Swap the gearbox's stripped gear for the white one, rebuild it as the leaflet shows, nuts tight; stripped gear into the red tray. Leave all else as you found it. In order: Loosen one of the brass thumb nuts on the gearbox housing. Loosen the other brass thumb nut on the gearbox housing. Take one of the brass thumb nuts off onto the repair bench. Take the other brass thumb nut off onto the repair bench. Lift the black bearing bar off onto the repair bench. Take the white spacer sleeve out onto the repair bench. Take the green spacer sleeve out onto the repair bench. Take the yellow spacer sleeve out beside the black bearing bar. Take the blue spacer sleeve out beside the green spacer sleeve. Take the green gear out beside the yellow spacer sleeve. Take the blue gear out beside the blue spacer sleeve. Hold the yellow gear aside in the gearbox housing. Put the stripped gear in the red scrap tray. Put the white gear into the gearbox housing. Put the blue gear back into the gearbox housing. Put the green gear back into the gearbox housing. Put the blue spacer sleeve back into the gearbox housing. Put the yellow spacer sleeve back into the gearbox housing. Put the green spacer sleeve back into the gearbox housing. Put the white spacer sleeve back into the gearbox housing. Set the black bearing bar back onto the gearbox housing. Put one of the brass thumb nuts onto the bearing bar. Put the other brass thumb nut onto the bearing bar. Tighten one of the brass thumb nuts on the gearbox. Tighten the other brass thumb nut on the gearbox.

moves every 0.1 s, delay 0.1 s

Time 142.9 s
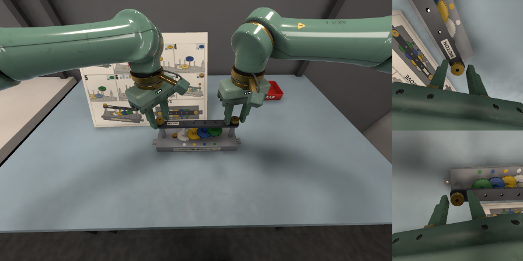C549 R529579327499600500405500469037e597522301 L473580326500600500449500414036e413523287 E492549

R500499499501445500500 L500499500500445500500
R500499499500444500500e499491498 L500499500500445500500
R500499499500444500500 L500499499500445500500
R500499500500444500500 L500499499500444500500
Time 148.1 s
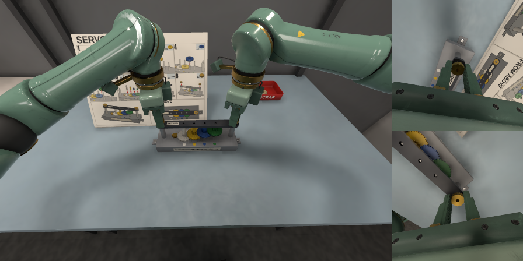C549 R529580327499600501549500587024e597532303 L473581326500600500481500598023e417550289 E492549

hold
hold
hold
R500499500500496500500 L501499499500495500500
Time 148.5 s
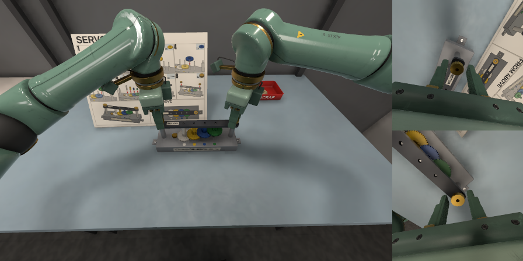C549 R529580327499600501549500587037e597532302 L473580326500600500481500598037e417549289 E492549

R500499500500477500500 L501499499500476500500
R500499499500456500500 L500499499500456500500
R500499499500446500500 L499499499500447500500
R500498499500445500500 L500499499500445500500
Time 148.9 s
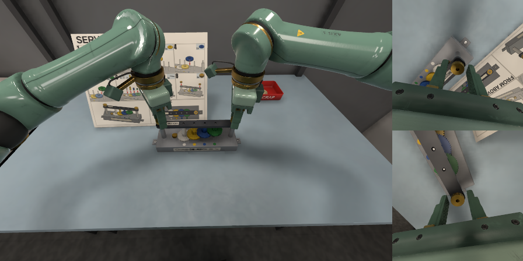C549 R529580327500600500508500600037e597531302 L473580326500600499441500581037e416546289 E492549

R500499500501444500500 L500499499500444500500
R500499500501444501500 L500499499500444500500
R500499499500445500500 L500499499500445500500
R500499499500445500500 L500499500500445500500
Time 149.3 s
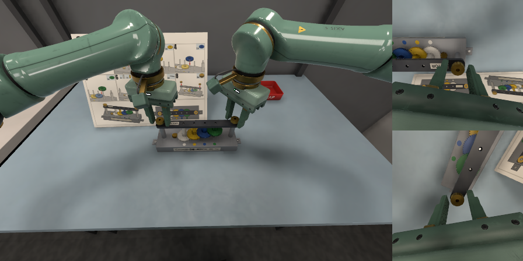C549 R529580327499600501432499573037e597527302 L473580326500600499401500511037e413537289 E492549

R500499500500444500500 L500499500500445500500
R500499500500444500500 L500499499500445500500
R500499499500445500500 L500499499500444500500
R500499499500445500500 L500499499500444500500
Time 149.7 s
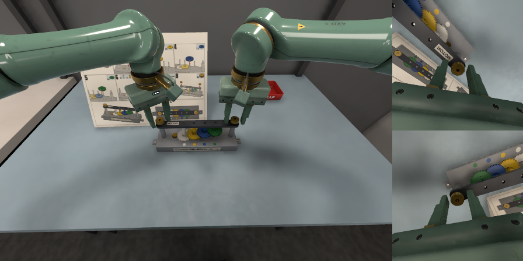C549 R529580327500600500400500499037e597524301 L474580326500600499424500434037e413528288 E492549

R500499499500444500500 L500499499500445500500
R500499499500444501500 L500499499500445500500
R500499499500445501500 L500499499500445500500
R500499500501445500500 L500499499500444500500
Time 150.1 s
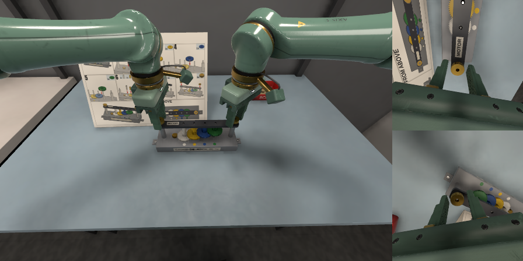C549 R529580327499600500433500426037e597521301 L474580326501600500497500400037e414520286 E492549

R500499500500444500500 L500499499500444500500
R500499499500444500500 L500499499499445500500
R501499499500445500500e499492498 L500499499499445500500
R500499499500444500500 L500499500500445501500
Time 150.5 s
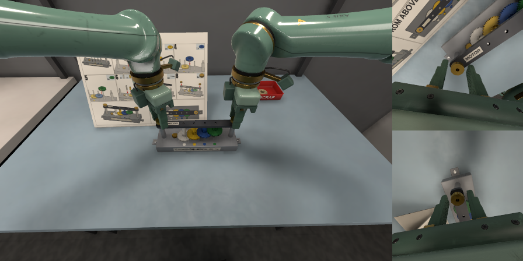C549 R529579327500600501499501400037e596518300 L474580326501600500564499423037e416512285 E492549

R500499500500444500500 L500499499500445501500
R500500500500444500500 L499499499500444500500e508488497
R500499500500445500500 L500499500500444500500e501496498
R500499499500445500500 L500499500500445500500e499501500
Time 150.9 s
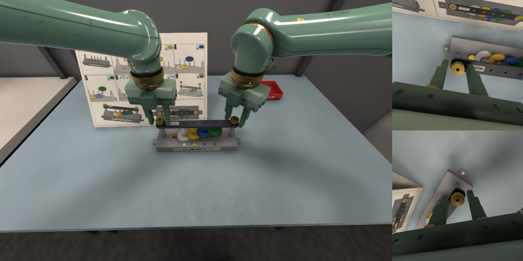C549 R529580327500600501580501439037e596515300 L474580326500600500600500506037e420504283 E492549

R500499499500445500500 L500499499500445500500e501499500
R500499499500448500500 L500500499500448500500e499499499
R500498500500467500500 L500499499501467500500
R500500499500488500500 Le499502501
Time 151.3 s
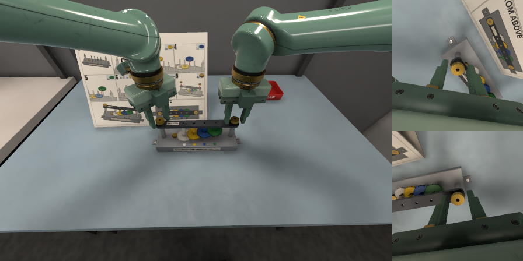C549 R529579327499600501599500511037e595513299 L474580326501600499568500573037e421504283 E492549

L500499500
hold
L500499499500500500500
R500499500500500500463 L500499499500500500463
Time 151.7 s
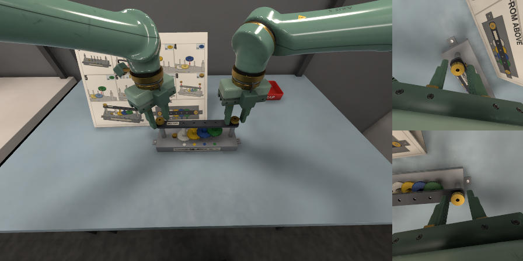C549 R529579327499600501599500516037e595513299 L474580326501600500565499576037e420504282 E492549

hold
hold
L500500499
R500499499500504500500 L500500499500504500500
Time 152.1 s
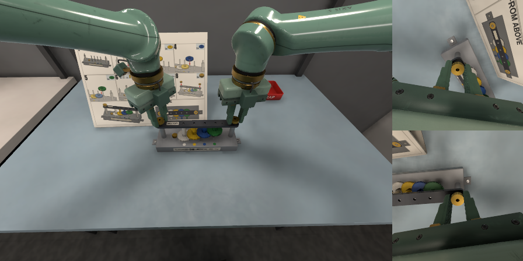C549 R529579327499600501599500516023e595513299 L474580326501600500565499576024e420504282 E492549

R500499499500523500500 L500500499500523500500
R500500499500544500500 L500500499500543500500
R500500499500554500500 L500500499500554500500
R500500499500555500500 L500500499500556500500
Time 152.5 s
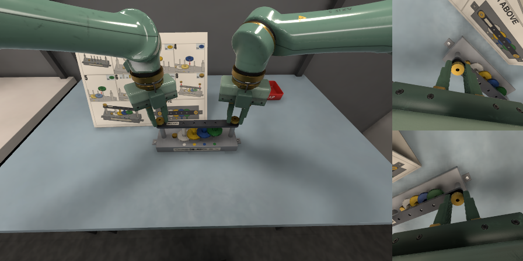C549 R529579327499600501598501482023e596514299 L474580326501600500586499551024e418507283 E492549

R500500499500555500500e499502501 L500500499500556500500
R500500499500556500500 L500500499500556500500
R500500499500556500500 L500500499500556500500
R500500499500556500500 L500500499500556500500
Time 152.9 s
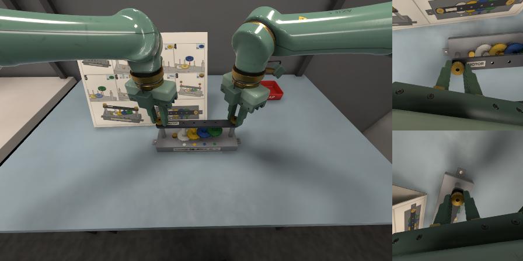C549 R529579327499600501545501411023e596515299 L474580326500600500592500461024e415516286 E492549

R500500499500555500500 L500500499500555500500
R499500499500555500500 L500500499500556500500
R499500499500556500500 L500500499500556500500
R499500499500556500500 L500500499500555500500
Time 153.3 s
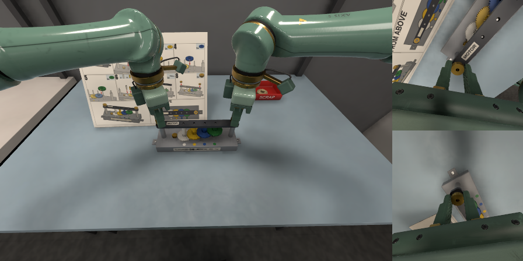C549 R529579327500600501465501406023e596518300 L473580326500600500534500406024e413525287 E492549

R499500499500555500500 L500500499500555500500
R499500499500555500500 L500500499500556500500
R500500500500556500500 L500499499499556500500
R500500500500556500500 L500499499499555500500
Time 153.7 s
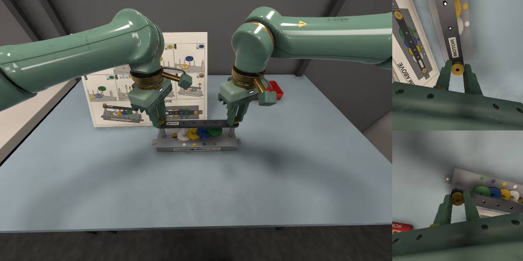C549 R529579327500600501407500462023e597521301 L473580326500600500453500412024e413533288 E492549

R500500500500556500500 L500499500500555499500e504523502
R499500500500555500500 L500499500500555499500
R500500500500555500500e500505501 L500499500500556500500
R500500500500556500500 L500499500500556500500
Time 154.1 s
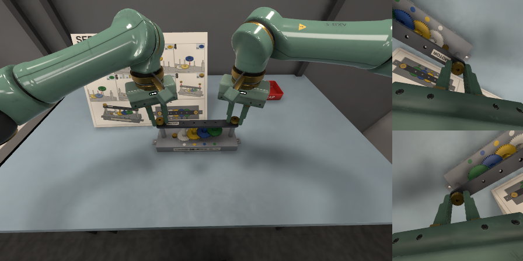C549 R529579327499600501410499543023e597524301 L473580326500600499403500474024e414542289 E492549

R500500500500556500500 L500499500500555500500e504513500
R500500500500556500500 L500499500500555499500e502505500
R500500499500556500500 L500499500500555499500e500502500
R500500499500556500500 L500499500500556499500e500501500
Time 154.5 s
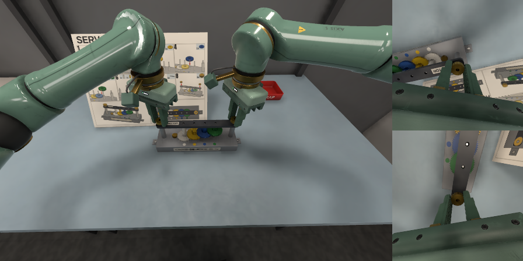C549 R529579327499600501471499596023e597527302 L473580326500600499415500553024e416547289 E492549

R500500499500555500500 L500499500500556499500e499500500
R500500499500552500500 L500499500500552499500
R500500499500533500500 L500499500500532500500e501503500
L500499500500512500500
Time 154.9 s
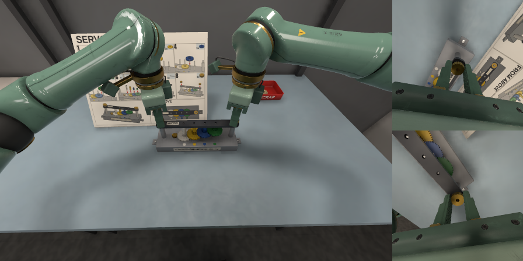C549 R529579327499600501545500589023e597531302 L473580326500600499476501597024e416548289 E492549

hold
R500500499500500500500
hold
R500500499500500500514 L500499500500499500513
hold
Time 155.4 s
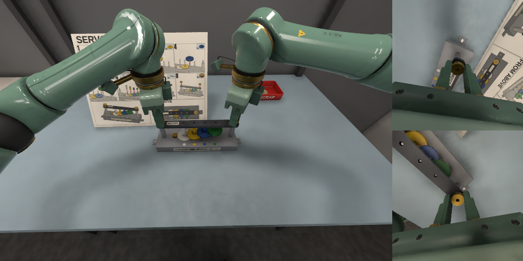C549 R529579327499600501549499587023e597532302 L473580326500600499481501598024e416548289 E492549

hold
hold
R500499500
hold
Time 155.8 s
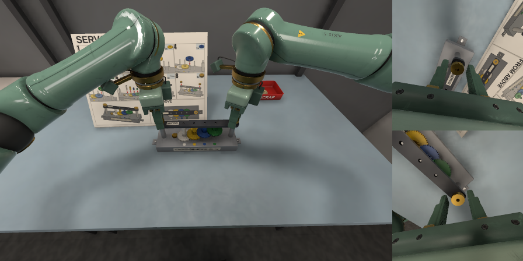C549 R529580327499600501549500587037e597532302 L473580326500600499481501598036e416548289 E492549

R500499500500496500500 L501500499500496500500
R500499499500477500500 L501500499500477500500
R500499499500456500500 L500499499500456500500
R500499499500446500500 L500499499500446500500
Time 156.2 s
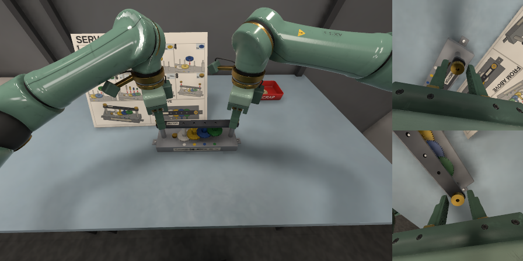C549 R529579327499600501528500596037e597531302 L473580326500600499459501591037e416547289 E492549

R500499500500445500500 L500499499500445500500
R500499500500444500500 L500499499500444500500
R500500499500444500500 L500499499500444500500
R500499499500444500500 L500499499501445500500
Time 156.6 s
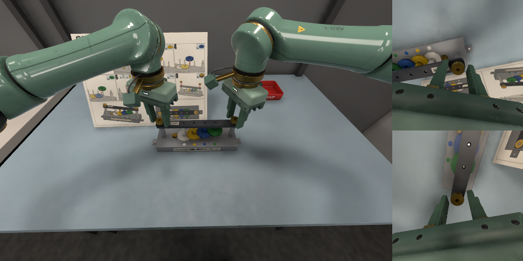C549 R529579327500600500448500585037e597527302 L474580326500600499405500531037e414538289 E492549

R500499499500445501500 L499499500501445500500
R500499500500445501500 L499499500500444500500
R500499499501444500500 L500499499500444500500
R500499500501444500500 L501499499500445500500
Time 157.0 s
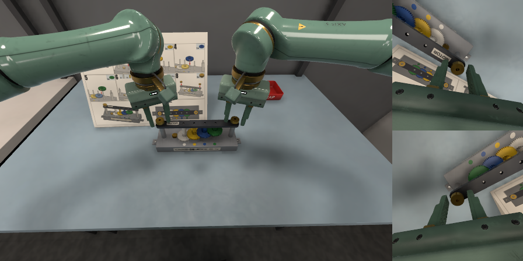C549 R529579327499600500402499520037e597524301 L473580326500600500413500451037e413529288 E492549

R500499499500445500500 L500499499500445500500
R500499499500444500500 L500499499500444500500
R500499499500444500500 L500499499500444500500
R500499499500444500500e499491498 L500499499500445500500
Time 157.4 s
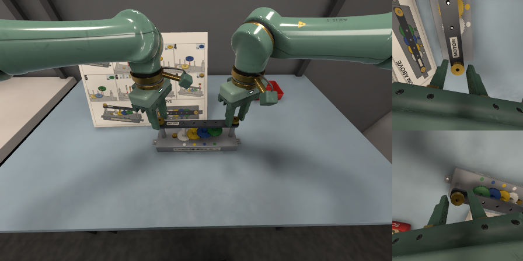C549 R529579327500600500419500441037e597521301 L474580326500600500477500403037e414521287 E492549

R500499500500445500500 L500498499500445500500
R500499500500445501500 L500498499500445500500
R501499499500444501500 L500499500500444500500
R500499499500444500500 L500500500500445500500
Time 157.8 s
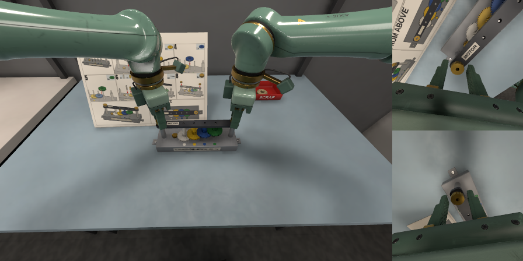C549 R529579327499600500488500401037e596518300 L474580326501600500556500417037e416512285 E492549

R500499500500444500500 L500499499500445500500
R500499500500445500500 L500499499500444500500
R500500499500445500500 L500499499500445500500e506490497
R500500499500444500500 L500499500500445500500e500500500
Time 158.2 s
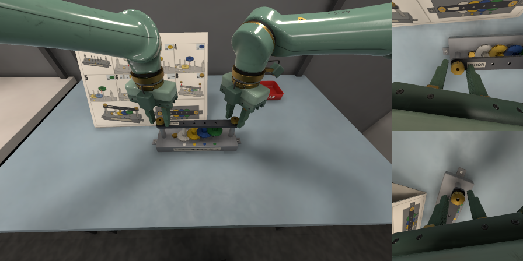C549 R529579327499600500565501424037e596516300 L474580326500600500599500485037e420505283 E492549

R500499500500445500500 L499499500500445500500e500500500
R500499500500445500500 L500499500500444500500e500500500
R500499499500448500500 L501499499500448500500e498503501
R500499499500467500500 L500500499500468500500
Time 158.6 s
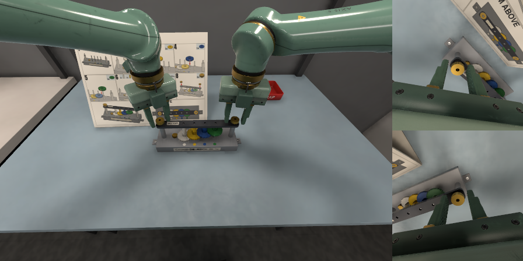C549 R529579327499600501600501496037e595514299 L474580326501600500578500562037e420504283 E492549

R500499499500488500500 L499500499500488500500
L500499499
hold
R500500500500500500463 L500499500500501500463
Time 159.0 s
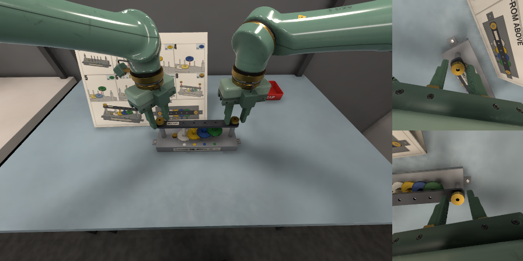C549 R529579327499600501599500516037e595513299 L474580326501600500565500576037e420504283 E492549

hold
L500500499500500500500
hold
R500500499500504500500 L500500499500504500500
